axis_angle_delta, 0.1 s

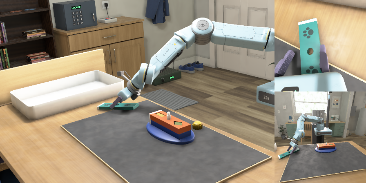R 690 -458 833, 39 -60 -69, -86 -51 -5, 72. Camera 1510 968 1437, -51 -80 -33, -82 56 -8

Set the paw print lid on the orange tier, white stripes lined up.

position: 0.1 -0.1 -0.7
